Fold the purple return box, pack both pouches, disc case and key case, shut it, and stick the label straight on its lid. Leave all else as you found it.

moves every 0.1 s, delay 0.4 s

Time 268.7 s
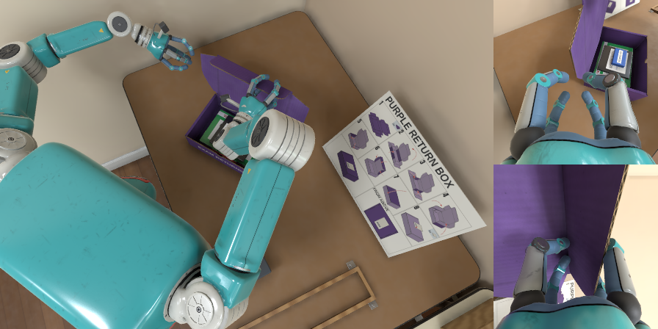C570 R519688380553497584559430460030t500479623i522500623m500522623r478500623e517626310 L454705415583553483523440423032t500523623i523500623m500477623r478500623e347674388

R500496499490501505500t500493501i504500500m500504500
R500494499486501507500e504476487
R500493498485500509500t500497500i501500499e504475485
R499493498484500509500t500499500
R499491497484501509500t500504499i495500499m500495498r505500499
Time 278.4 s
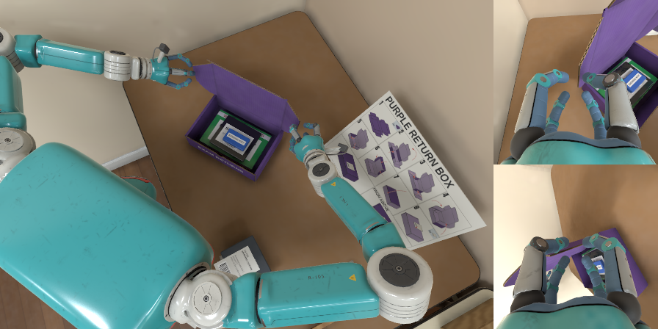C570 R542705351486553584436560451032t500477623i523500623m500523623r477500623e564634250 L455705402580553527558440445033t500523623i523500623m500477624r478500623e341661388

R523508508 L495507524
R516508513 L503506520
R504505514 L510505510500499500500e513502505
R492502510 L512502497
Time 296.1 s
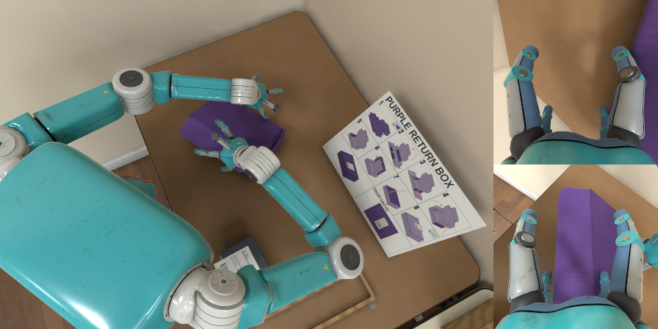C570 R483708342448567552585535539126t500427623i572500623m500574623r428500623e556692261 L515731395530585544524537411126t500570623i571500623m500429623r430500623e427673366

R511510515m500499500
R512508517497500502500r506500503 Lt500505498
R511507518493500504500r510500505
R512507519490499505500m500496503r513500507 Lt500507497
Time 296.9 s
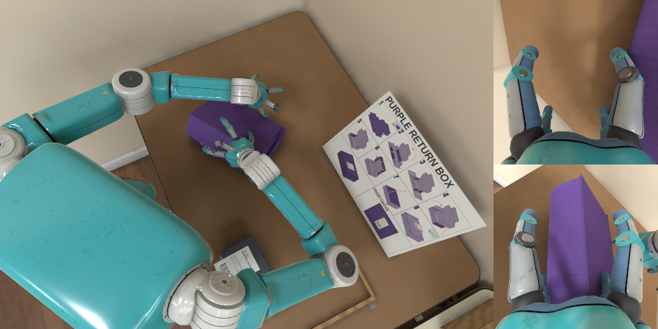C570 R488715349454561564588520543126t500427623i572500623m500575621r419500619e554696258 L515730396530584545525538411125t500567624i571500623m500429623r430500623e428673366

R503501507494500504500r513500504 Lt500509496
R502501503r512500504 Lt500510497
Rr511500503 Lt500510496
Rr510500503 Lt500510496
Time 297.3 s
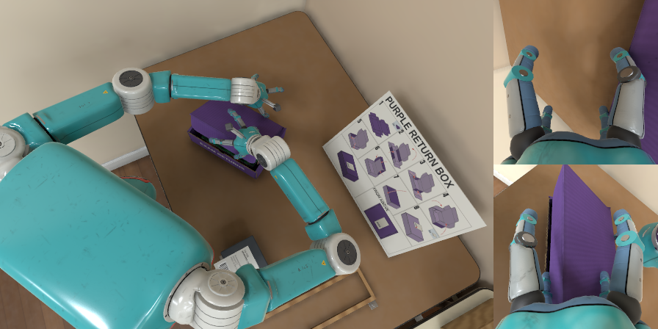C570 R492716355449567554586532540126t500427623i572500623m500573623r425500623e555692265 L515730396530585544525538411126t500568624i571500623m500429623r429500623e428673366

L500501495t500510496
Rr508500502 Lr499500500
Lt500511496
R500504501496499503500r507500502
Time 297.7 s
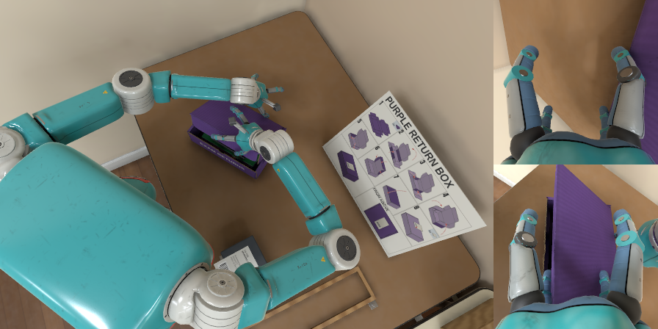C570 R493716357448568552585536538126t500428624i572500623m500572623r429500624e554691267 L515730396530585544525538411126t500569624i571500623m500429623r429500623e428673366

R499507500494499504500
R498511497492500505500r506500502 Lt500510495
R496514494490500507500 Lt500510495r500500499
R496515491489499508500r506500502
R497514491488499509500
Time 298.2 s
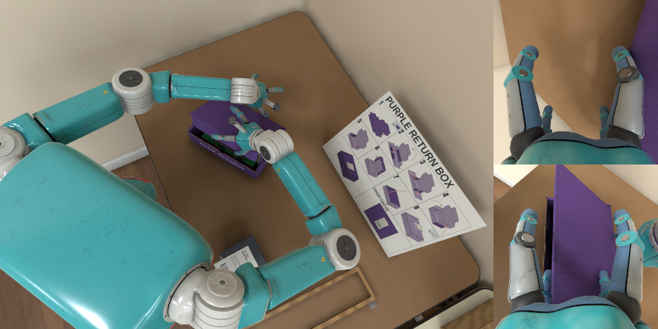C570 R493716357448568551585536538126t500428624i572500623m500572623r430500624e554691267 L515730396530585544526538411126t500570624i571500623m500429623r428500623e428673366

R498512494485500510500m500492503r508500503 Lr500500501
R499510497483500512500m500491504
R499505499487500510500m500491504 Lr501500501
R499501499492500507500m500495502r497500500 Lt500503498r501500500
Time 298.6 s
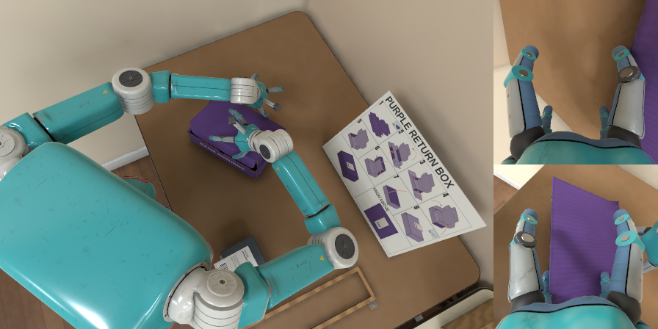C570 R491719355445569546583543535126t500428624i572500623m500576622r427500623e554692267 L515730396530585544526538411126t500571623i571500623m500429623r429500623e428673366

Rr494500498 Lt500502499
R498501499m500499500 Lt500501500
Rm500501500 Lt500500501
Rm500502499r498500499 Lt500499501
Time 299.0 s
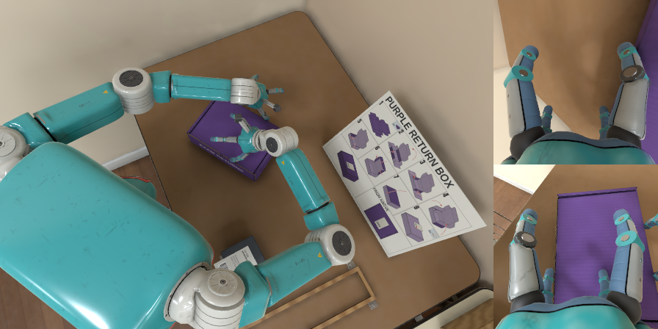C570 R491723354437569535577557527126t500427623i572500623m500570624r433500625e552693269 L515731395530585544525537411126t500576621i571500623m500429623r428500623e427673366

R498500499m500503499 L499499499t500499500
R498496498m500504498 L499495500t500498500
R499490498t500504500i496500500m500500498r504500500 L499489500
R503479496499500501500t500512500i488500500m500491499r512500500 L500480500t500498501
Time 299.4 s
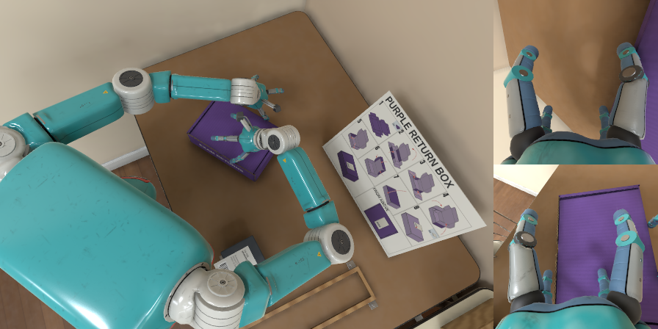C570 R491723354435569532576561524126t500428624i572500623m500568625r429500624e552693270 L515731395530585544525537411126t500575621i571500623m500429623r429500623e427673366

R509472491m500490500r512500500 L498473500t500494501i495500500m500504500r504500500
R522474484t500509499i490500499m500490499r511500499 L489469498t500486501i487500500m500511500r512500500
R534480477t500506499i490500499m500490499r511500499 L480469495i488500500m500511499r512500500
R538483474t500506500i489500500m500489500r512500500 L471470494t500491500i488500500m500510500r511500500
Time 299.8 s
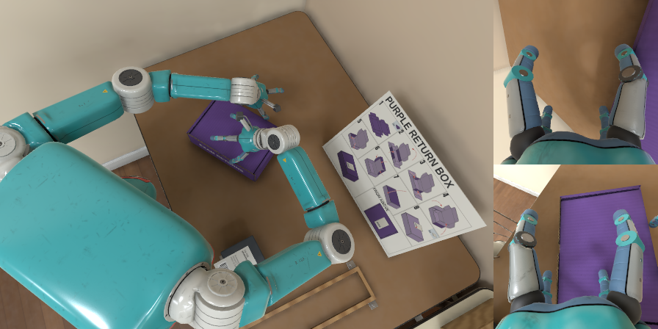C570 R491721353434568531575562524126t500429624i571500624m500569624r429500623e552692270 L515729395530585544524537410126t500573622i571500623m500429623r429500623e427672367

R536484475t500506500i488500500m500488500r513500500 L465471493t500494500i488500500m500511500r511500500
R528487480t500507500i488500500m500488500r513500500 L463473492i488500500m500512500r511500500
R518492487t500508500i488500500m500488500r512500500 L465475492t500495500i488500500m500511500r511500500
R509496494t500508500i488500500m500488500r512500500 L473481494t500494500i488500500m500511500r511500500
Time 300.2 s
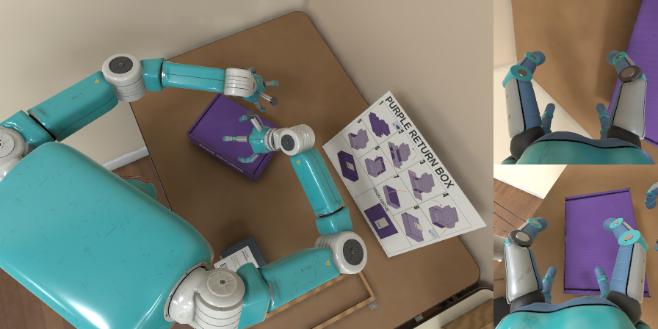C570 R500711347434568531575562523101t500442623i556500623m500556623r444500623e558687263 L510717394530585544524538411108t500561623i560500623m500439624r439500623e422667374

R502498498t500508500i488500500m500488500r512500500 L483488497t500492500i494500500m500511500r511500500
Rt500509500i488500500m500488500r511500500 L492493498t500491500i495500500m500505500r505500500
Rt500512500i495500500m500495500r505500500 Lt500491500i496500500m500505500r505500500
Rt500512500i495500500m500495500r504500500 Lt500490500
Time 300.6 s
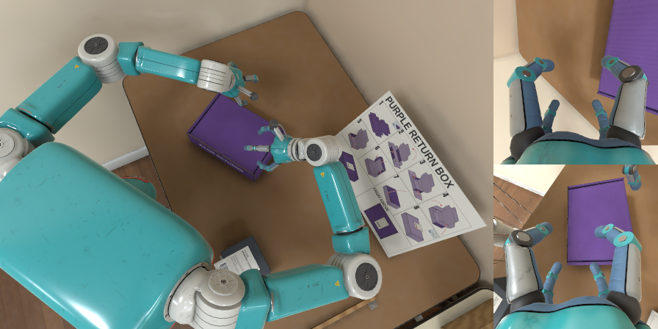C570 R513706338434568531575562523078t500450623i542500623m500542623r459500623e562682253 L495705391530585544524538411089t500554623i547500623m500452623r452500623e408661384

Rt500509500i499500500m500499500r501500500 Lt500492499i486500497m500515497r515500497
Rt500503499i491500498m500491498r508500498 L499499500t500497500i499500500m500502500r501500500
Rt500504500i498500500m500498500r501500500 Lt500499500m500498500r498500500
Rt500505499i495500499m500494499r505500499 B497500495
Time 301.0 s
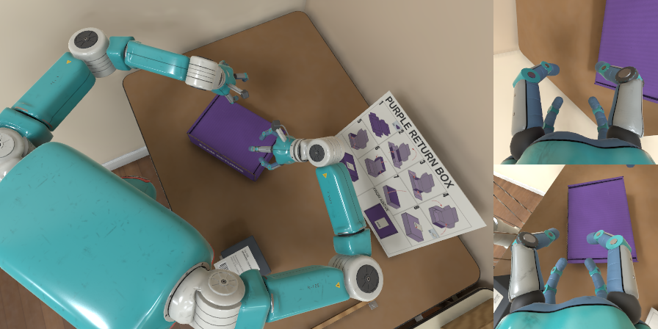C570 R514706338434568531575562523054t500462623i530500623m500530623r471500623e562682252 L490702390530585544524538411070t500544623i539500623m500460624r461500623e404660386

Rt500510497i489500496m500489496r511500496 B493500486
Rt500501500i502500500m500502500r498500500 B488500474
L500497497 B483500463
R500498498r492500503 B478499452
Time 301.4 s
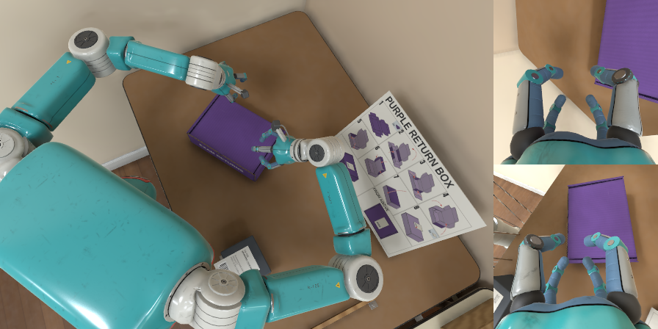C570 R514706338434568531575562523042t500470623i525500623m500525623r475500622e562682252 L490702391530585544524538411056t500537623i533500622m500467623r467500623e404660386

Rm500504501 B474498443
L500499499500501500500 B470497431
R499499498i501500501 B467497418
B464496407
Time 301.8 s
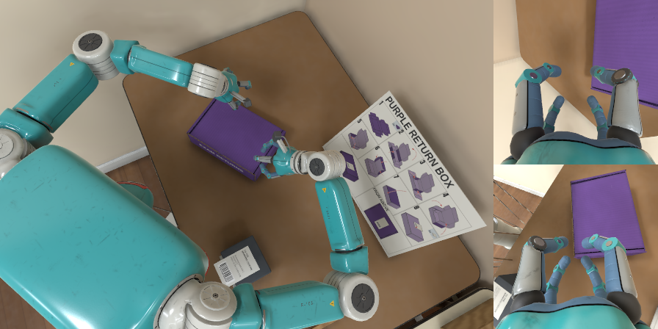C570 R514706331435568534576562520032t500476622i521500621m500521621r479500621e557682240 L493702384532585542520537409060t500537623i536500623m500463623r464500623e408660383

R501499499 L501499499 B462495399
B461494396
B460492395
B460490394
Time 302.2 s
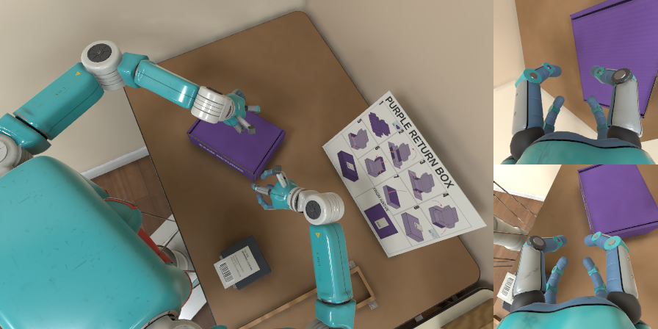C570 R513706306441568543578562508039t500474623i527500623m500526623r473500623e543682212 L501702362538585536505537407060t500537623i537500623m500463623r464500623e415660375

R499498499 B460488397
B461485401
B464483406
L500499500 B468481412
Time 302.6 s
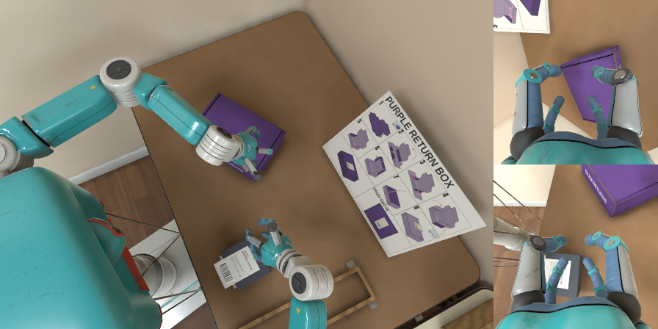C570 R508706274452568555578562490039t500474623i527500623m500526623r473500623e516682176 L509702331545585527484537409060t500537623i537500623m500463623r464500623e428660362

B472479418
R500499501 B476477427
L500499501 B481476435
L499499501 B488474446
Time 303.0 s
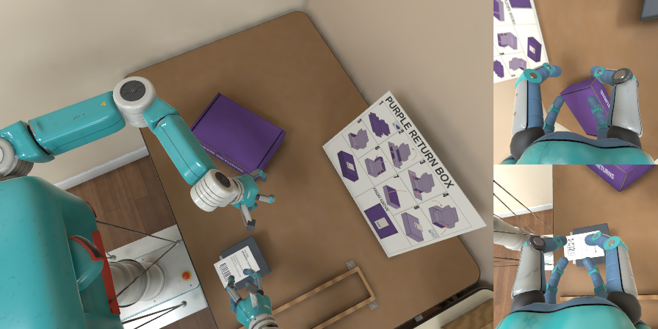C570 R497705245465568564574562474039t500474623i527500623m500526623r473500623e484682147 L509702301550585517465538414060t500537623i537500623m500463623r464500623e438660349

B494473456
hold
R500499500
R500499501 L500499501
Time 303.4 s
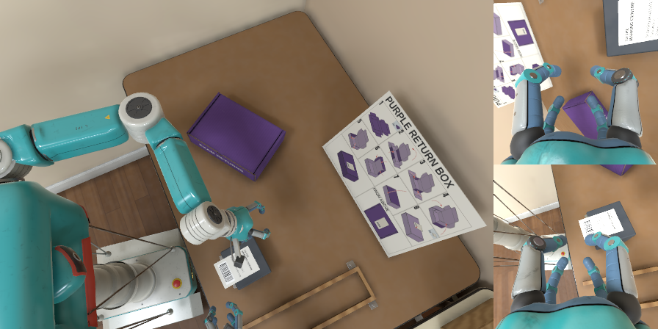C570 R486705228474568568570562464039t500474623i527500623m500526623r473500623e461682133 L506702282552585510454538419060t500537623i537500623m500463623r464500623e442660339

L499498502500499500500
hold
hold
hold
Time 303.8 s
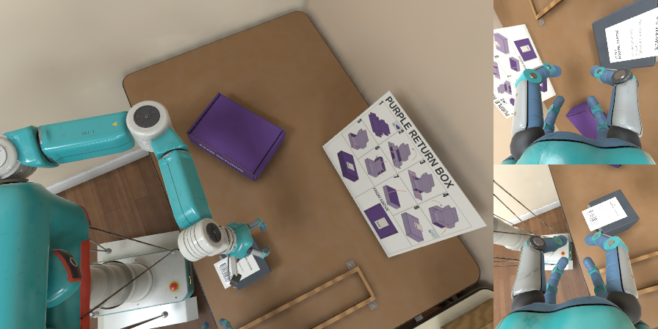C570 R483706220479568570567562459039t500474623i527500623m500526623r473500623e450682127 L507702272553585506448538423060t500537623i537500623m500463623r464500623e447660334

hold
hold
B500500500
Rt500495502i507500502m500505502r493500502
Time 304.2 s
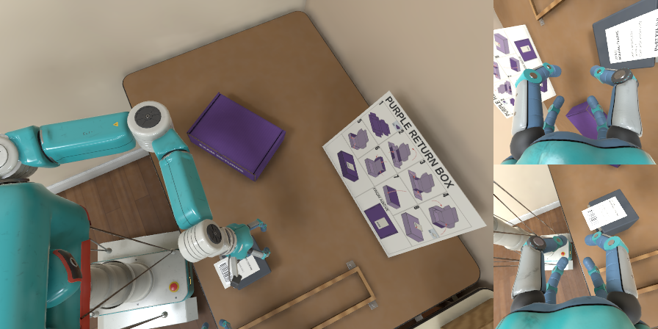C570 R483706220480568570567562459039t500474623i527500623m500526623r473500623e450682127 L507702272552585506448538423060t500537623i537500623m500463623r464500623e447660334

Rt500485504i528500503m500518504r473500503
R500499503t500465503i551500496m500530503r449500496 L500499503500499500500
R501500504500499500500t500464500i556500486m500538499r444500486 L500500505
R498498500t500473497i542500482m500527497r457500482 L498498501
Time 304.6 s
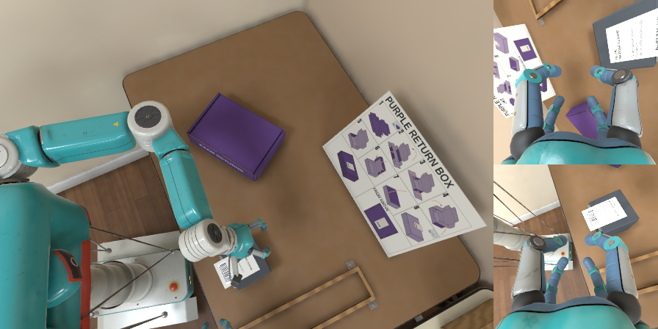C570 R483706220479568570567562459039t500474623i527500623m500526623r473500623e448682127 L507702272552585506449537423060t500537623i537500623m500463623r464500623e447660333

R498498497t500486496m500518496 L498497498
R500499498500501500500t500492497i510500493r489500492 L500499497
R500499499i505500496 L501499498500501500500
Rt500502500m500499500 Lt500497500i498500500m500502500r502500500
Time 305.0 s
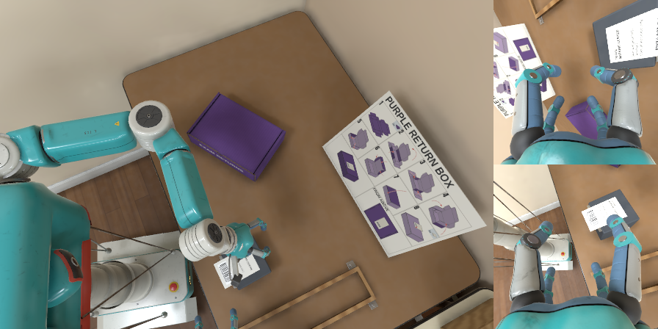C570 R483706221479568570567562459087t500448628i564500626m500548627r437500626e450682128 L507703272552585507449537423060t500537623i537500623m500463623r464500623e446660334

R498499500501502501500t500513500m500489500 L497499501498500501500t500489500i489500500m500511500r511500500
R498500502502504502500m500489500 L496500503495500503500t500488500i488500500m500512500r512500500
R497502505504508504500t500510499m500490499 L494502507492501506500t500487500i488500500m500512500r512500500
R495503507506512505500t500507499m500491499 L491504509488502508500t500488500i488500500m500512500r512500500
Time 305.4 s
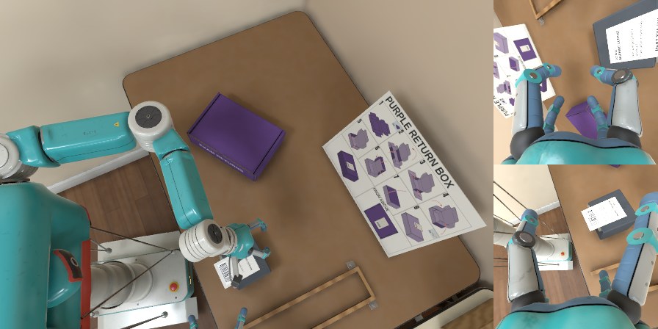C570 R483706220480568570567562459126t500427623i596500609m500572623r404500609e450682127 L507702272552585506448537423060t500537623i537500623m500463623r464500623e447660334

R495503507508514506500t500505500m500490500 L490504510486503509500t500497499i495500499m500504499r504500499
R495504507508514506500t500505500m500489500 L489504510485503510500t500487494i480500491m500520491r519500491
R495504508508514507500t500506500m500488500 L490504510485502510500t500497500i495500500m500505500r505500500
R495504508508514507500t500507500m500489500 L490504511485502510500t500491496i487500494m500513494r513500494
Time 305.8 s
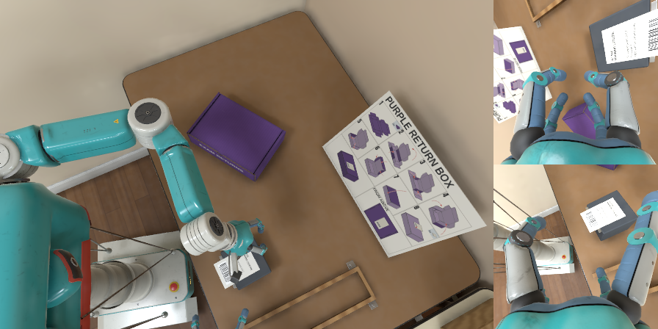C570 R482706221482565574562566457107t500440623i596500608m500560624r403500608e448684126 L506703273548588500446529421037t500524623i526500623m500474623r474500623e446661337

R494505508508514506500t500508500m500488500 L489504511485502510500t500504503i506500504m500494504r494500504
R494505508507514506500t500508500m500488500 L489504511485502510500t500497499i495500498m500505498r504500498
R495504508507515507500t500507500m500488500 L490505510485503510500t500488493i484500490m500516490r516500490
R495504508508515506500t500509500m500489500 L490505510486503510500t500503501i504500502m500496502r496500502
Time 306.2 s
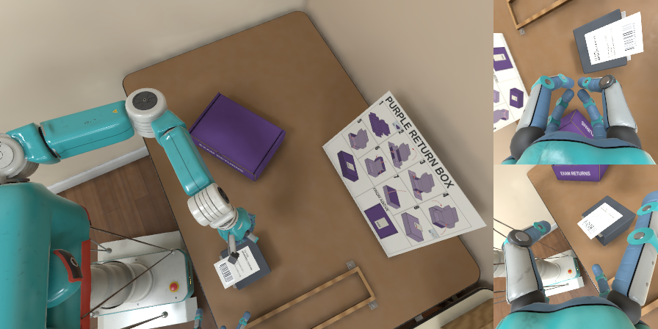C570 R481708225493555583545576454087t500447623i596500608m500548623r403500608e442689123 L501705277535591478441503419011t500513621i511500620m500488619r488500619e441666347

R495504508508514506500t500512500m500494500 L490505510486502510500t500507504
R494504508508514506500t500512500m500496500 L490504510485502509500
R494504508507514506500t500501500m500496499 L490504511485502509500m500496502r496500502
R494504508507514507500t500504499i498500502m500490497r501500501 L490504510486502509500t500501500i502500501
